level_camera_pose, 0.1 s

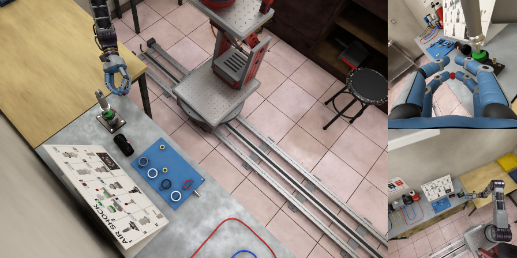R -246 994 638, 28 31 -91, -91 38 -16, 8, tips 18 -12 147, 18 12 147, -18 12 147, -18 -12 147. Base. Camera 1907, 5 90 43, 100 -6 0
R439749409528531409409538484008t500500500i500500500m500500500r500500500 B500500500

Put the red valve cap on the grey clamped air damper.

R432749407545534417411523461008m500496498r500505499
